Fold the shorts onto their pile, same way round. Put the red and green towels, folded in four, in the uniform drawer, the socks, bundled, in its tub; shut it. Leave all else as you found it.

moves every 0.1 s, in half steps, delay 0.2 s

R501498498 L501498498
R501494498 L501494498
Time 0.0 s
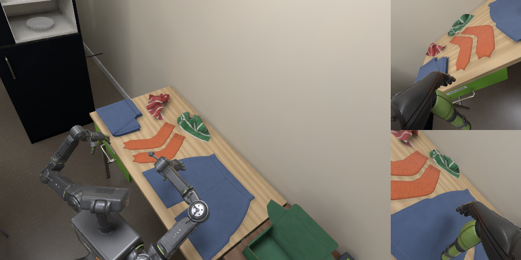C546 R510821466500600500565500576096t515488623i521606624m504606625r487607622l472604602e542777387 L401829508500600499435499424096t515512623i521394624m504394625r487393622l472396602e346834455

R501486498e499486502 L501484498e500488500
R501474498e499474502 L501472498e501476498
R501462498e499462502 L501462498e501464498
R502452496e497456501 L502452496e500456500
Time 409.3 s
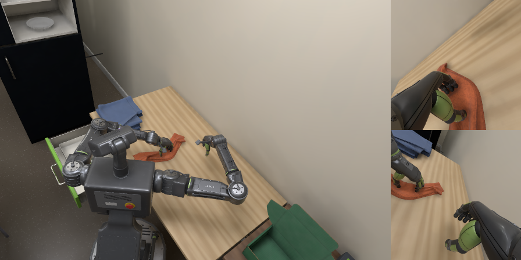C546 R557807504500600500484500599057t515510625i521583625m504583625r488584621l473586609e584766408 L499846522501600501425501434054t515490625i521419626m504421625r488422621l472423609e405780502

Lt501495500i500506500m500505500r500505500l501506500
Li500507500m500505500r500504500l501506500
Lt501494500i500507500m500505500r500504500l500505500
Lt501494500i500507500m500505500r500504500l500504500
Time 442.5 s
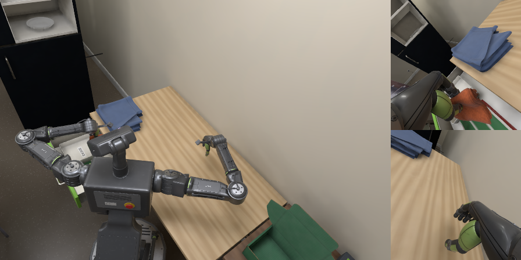C546 R557807504500600500484500599057t515510625i521583625m504583625r488584621l473586609e584766408 L391817518500600499534499406007t512475624i522453625m504452626r488452622l472412610e330774466

L442518524502486501500
L446522525505488503500
L451526525505488503500l501499500
L452530526505488503500
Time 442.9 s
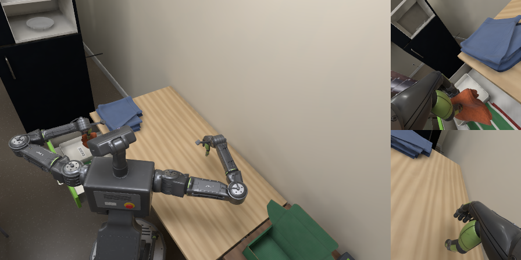C546 R557807504500600500484500599057t515510625i521583625m504583625r488584621l473586609e584766408 L379820523500600500543500410007t511475624i522453625m504452626r488452622l472412610e325775458

L455534525505488504500
L457538526505490504500
L460540528505490503500l500501500
L462540529505490503500
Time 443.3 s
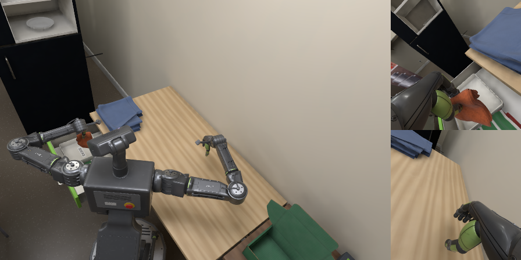C546 R557807504500600500484500599057t515510625i521583625m504583625r488584621l473586609e584766408 L368828529497600504550505414007t511474624i522453625m504451626r487452622l472412609e324777455

L465542528505490503500
L467540529504490502500l500501500
L476532524504492502500
L483522517504494502500l500501500
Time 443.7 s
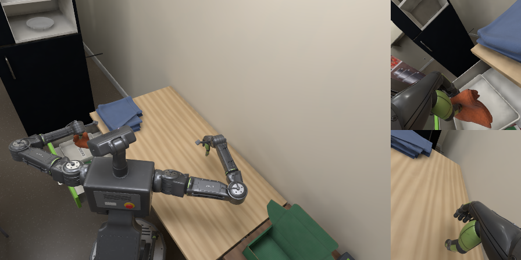C546 R557807504500600500484500599057t515510625i521583625m504583625r488584621l473586609e584766408 L360838535495600507556508418007t510474624i522453625m504451626r487451622l472413610e324780455

L491512509l500501500
L496502503
Ll500501500
hold
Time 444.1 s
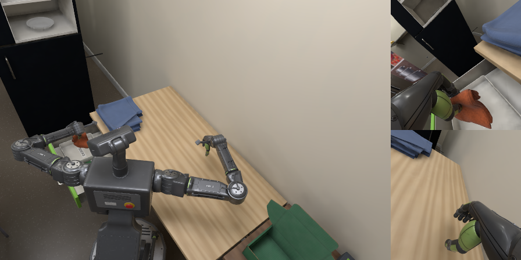C546 R557807504500600500484500599057t515510625i521583625m504583625r488584621l473586609e584766408 L357842539494599508559510420007t510474624i522453625m504451626r487451622l472414610e325782457

hold
Ll500501500
hold
hold
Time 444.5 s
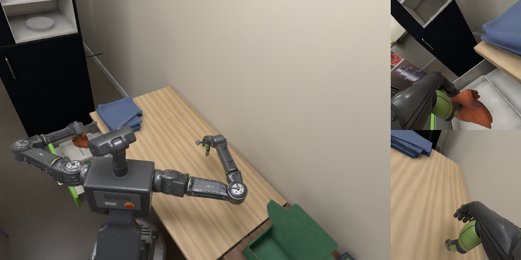C546 R557807504500600500484500599057t515510625i521583625m504583625r488584621l473586609e584766408 L357842539494599508559510420007t510474624i522453625m504451626r487451622l472415610e325782457

hold
hold
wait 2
L502502496497500496500
L503508495494500495500
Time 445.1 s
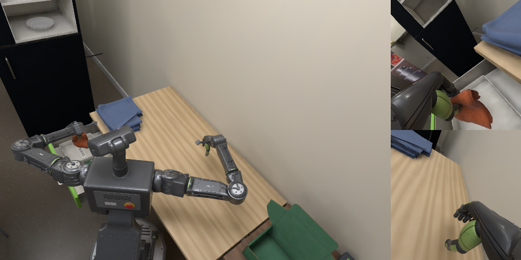C546 R557807504500600500484500599057t515510625i521583625m504583625r488584621l473586609e584766408 L357842539494599508559510420007t510474624i522453625m504451626r487451622l472416610e325782457

L502514492490500493500e499492502
L505520489487500490500
L505520489485500489500
L506522492485500489500
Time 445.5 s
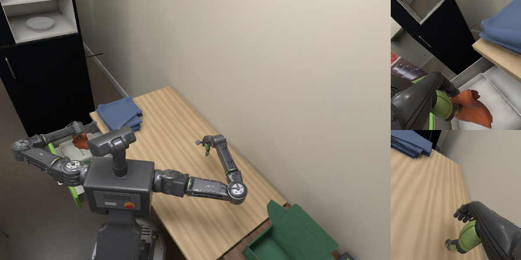C546 R557807504500600500484500599057t515510625i521583625m504583625r488584621l473586609e584766408 L357844538497600503559504419007t510474624i522453625m504451626r487451622l472416610e325782457

L505522494485500489500
L503522493485500489500
L503522493485500489500
L503522495485498489500
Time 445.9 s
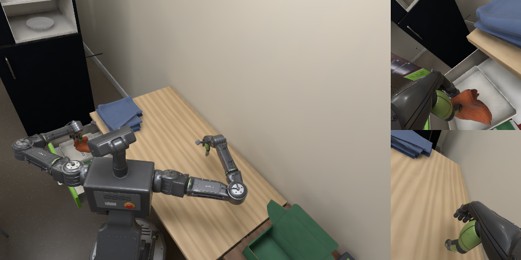C546 R557807504500600500484500599057t515510625i521583625m504583625r488584621l473586609e584766408 L359849535506600492559490420007t510475624i522453625m504451626r487451622l472416610e326782458

L503522495485498491500
L502524496485500491500
L502524496487500490500
L502524496489500490500
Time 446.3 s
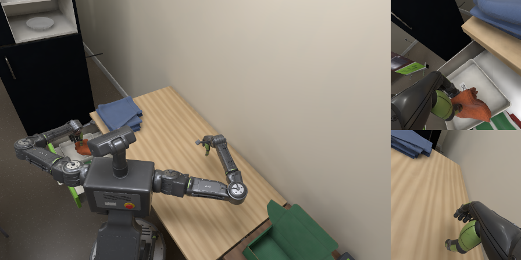C546 R557807504500600500484500599057t515510625i521583625m504583625r488584621l473586609e584766408 L360854534514597481558477422007t511475624i521453625m504451626r487451622l472416610e327783460

L502524496489500490500
L501526498488500492500
L500526500488500492500
L498526499488500492500
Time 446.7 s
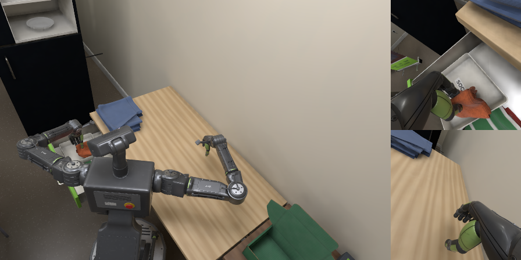C546 R557807504500600500484500599057t515510625i521583625m504583625r488584621l473586609e584766408 L361860533521594472555465424007t511475624i521453625m504452626r487452622l472416610e328785462

L496524505490500493500
L491522509494500495500
L490518513495500496500
L489516515495500496500t508460483
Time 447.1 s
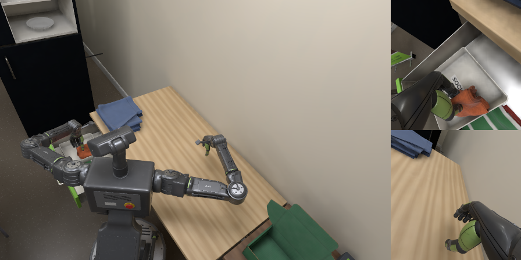C546 R557807504500600500484500599057t515510625i521583625m504583625r488584621l473586609e584766408 L361866533526590464553456428007t511475624i521453624m504452626r487452622l472416610e331788465

L488516516495500497500
L486516516496498498500
L489516515
L487516514500500500500
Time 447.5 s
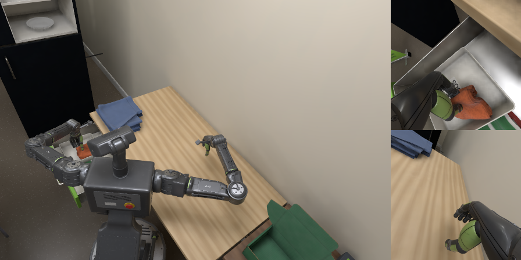C546 R557807504500600500484500599057t515510625i521583625m504583625r488584621l473586609e584766408 L358870536529587461551451429007t511475624i521453624m504452626r487452622l472416610e333790469

L487516514
L487516514
L490512511
L494508508
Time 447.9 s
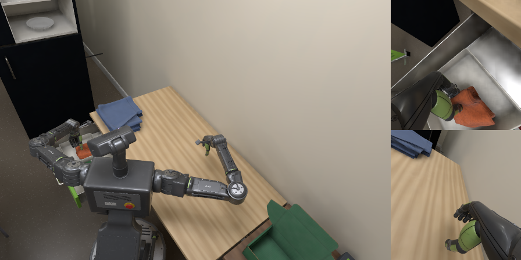C546 R557807504500600500484500599057t515510625i521583625m504583625r488584621l473586609e584766408 L356874540529587460551450430007t511475624i521453624m504452626r487452622l472416610e336793471

L496504505
hold
hold
hold
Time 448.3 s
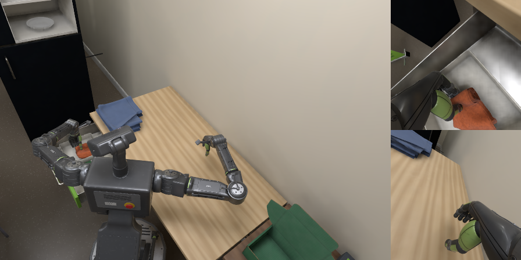C546 R557807504500600500484500599057t515510625i521583625m504583625r488584621l473586609e584766408 L354877542529587460551450430007t511475624i521453624m504452626r487452622l472416610e338794473

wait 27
Li497520489l500501500
Lt507468489i498511494m500505496r499496500l500502500
Lt505487497i500492500m499488500r499483502l500504500
Lt504502500i500477501m500481500r499479501l500507500
Lt504507501i499479501m500477501r500481500
Lt503511502i499480499m501483499r501492499
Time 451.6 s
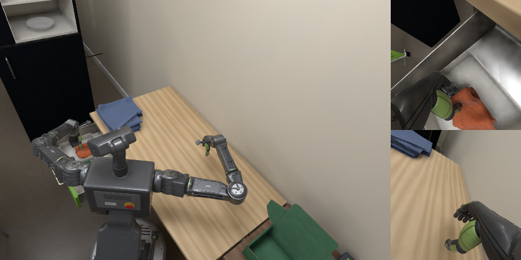C546 R557807504500600500484500599057t515510625i521583625m504583625r488584621l473586609e584766408 L354877542529587460551451430011t512471623i522446626m504444626r486442623l472419610e338794473

Lt502508501i499491499m500492499r501494498
Lt501502500i500497500m500499499
Lt500499500i500501501
Li501502500r500499500
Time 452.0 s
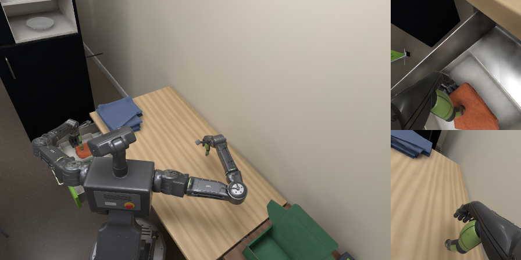C546 R557807504500600500484500599057t515510625i521583625m504583625r488584621l473586609e584766408 L354877542529587460552450430041t516481625i520425625m504425625r487428622l472424610e338794473

Lt499499500m500501500
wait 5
L497492501
L496484503
L495474506504500502500e495484497
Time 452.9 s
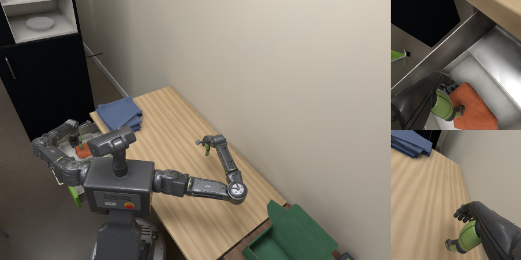C546 R557807504500600500484500599057t515510625i521583625m504583625r488584621l473586609e584766408 L354877542529587460551450430037t515480625i521427625m504427625r487426622l472424610e338794473

L492468507507500503500e490478498
L492466507510500507500
L493468506513500510500
L496466503515502511500
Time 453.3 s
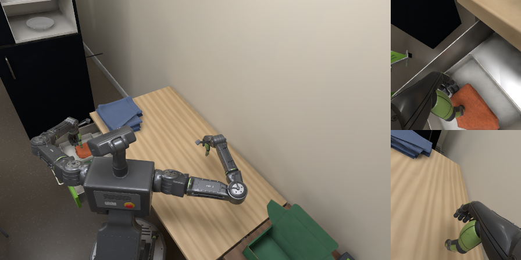C546 R557807504500600500484500599057t515510625i521583625m504583625r488584621l473586609e584766408 L353872543528588462552453429037t515480625i521427625m504427625r487426622l472424610e337791473

L498464499514502509500
L500464496514502509500
L501464494514502509500
L500464491512502508500
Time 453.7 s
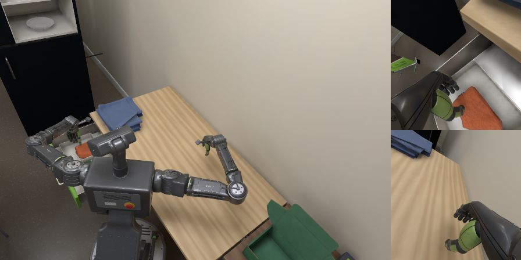C546 R557807504500600500484500599057t515510625i521583625m504583625r488584621l473586609e584766408 L352865545521593471555465424037t515480625i521427625m504427625r487426622l472424610e333788469

L500466491512502508500
L501466489514504509500
L501464489514506509500
L501466487512508508500
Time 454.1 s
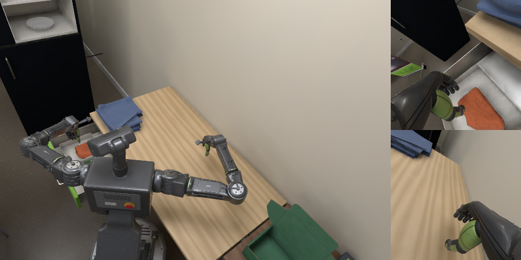C546 R557807504500600500484500599057t515510625i521583625m504583625r488584621l473586609e584766408 L352858544514597481555476420037t515480625i521427625m504427625r487426622l472424610e329785464

L501468487510510507500
L499468484511512505500
L500468482511512505500
L498470481511512505500
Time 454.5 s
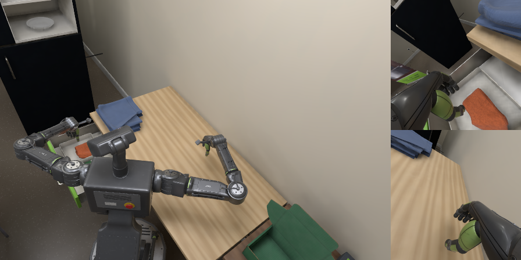C546 R557807504500600500484500599057t515510625i521583625m504583625r488584621l473586609e584766408 L352851542507599489552487415037t515480625i521427625m504427625r487426622l472424610e326782459

L498470481511512505500
L497470479509512504500
L498472477509512504500
L498474477511512505500
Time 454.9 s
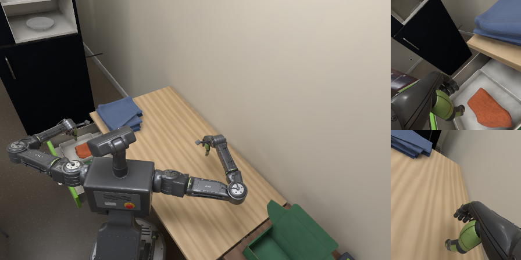C546 R557807504500600500484500599057t515510625i521583625m504583625r488584621l473586609e584766408 L351844538502600498544497410037t515480625i521427625m504427625r487426622l472424610e323780451

L498476477511512505500
L498480481507508503500
L498486486505506503500
L499492493
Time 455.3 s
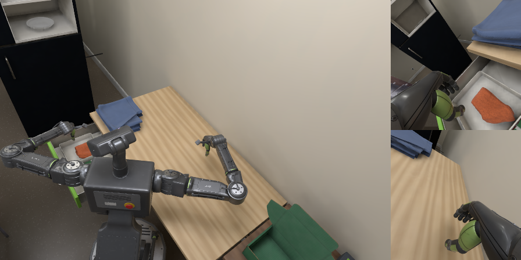C546 R557807504500600500484500599057t515510625i521583625m504583625r488584621l473586609e584766408 L351838533498600506535506407037t515480625i521427625m504427625r487426622l472424610e320778443

hold
hold
hold
hold
hold
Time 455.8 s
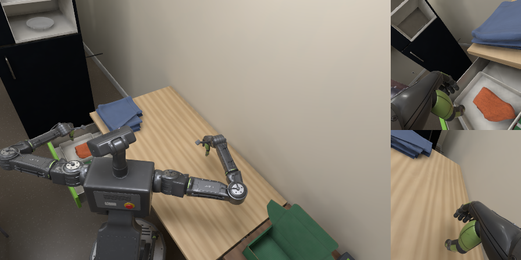C546 R557807504500600500484500599057t515510625i521583625m504583625r488584621l473586609e584766408 L350836532497600508533508406037t515480625i521427625m504427625r487426622l472424610e319777440

L502500501
hold
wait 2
L489500495502504501500t500488500i500511500m500512500r500512500l500510500
L478498490506508501500
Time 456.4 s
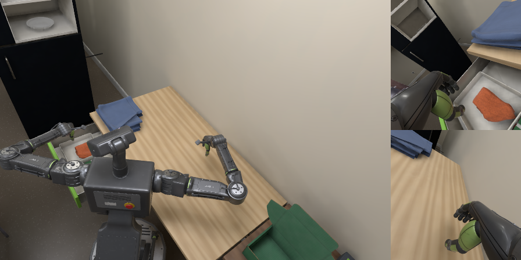C546 R557807504500600500484500599057t515510625i521583625m504583625r488584621l473586609e584766408 L350837532498600508533508406037t515480625i521427625m504427625r487426622l472424610e319777440

L467500485510510502500t500488500i500511500m500513500r500512500l500510499
L460502481513514501500t500497499i499502500m500501499l500507499
L457502480513516501500t501485495i499507498m500504498r500505500l500507500
L455502479514516502500t500496500i500505500m500504500
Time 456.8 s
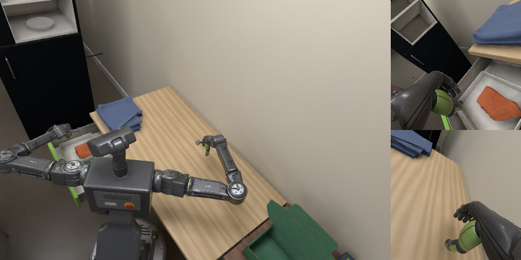C546 R557807504500600500484500599057t515510625i521583625m504583625r488584621l473586609e584766408 L345837530497599513527514405013t515468625i521438625m504440626r487439622l472435609e318776434

L457504478514516502500t500499501i500504501m500504501
L457504478514516502500t499503502i500501501m500502501
L456506477514516502500t501490497i500506498m500503499
L456506475514516502500t500499500i500501500m500501500
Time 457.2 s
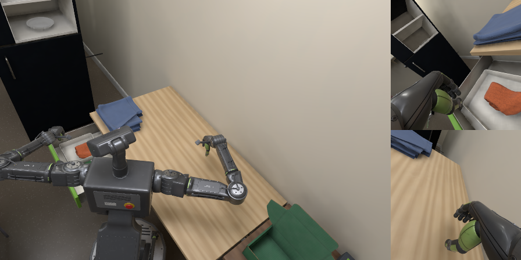C546 R557807503500600500484500599057t515510625i521583625m504583625r488584621l473586609e584766408 L336838525498597524514524404005t515463624i521443626m504443625r487443622l472441610e317773422

L459508474514516502500
L461510475515516501500i500498501
L461512475514514498500t500503501
L461514475514512498500
